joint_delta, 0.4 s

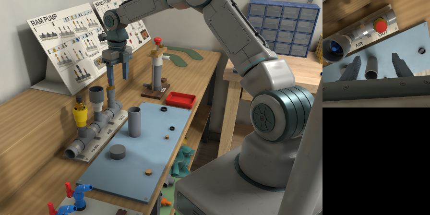R joints 13 51 30 70 -26 65 6, 692 39 985, 0 0 -100, 22 -97 0, 65. Torso joints 565. Base. Camera -204 589 1433, 67 -57 -48, -64 -77 4

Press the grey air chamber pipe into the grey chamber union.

R537401495748505356547499 B500500500
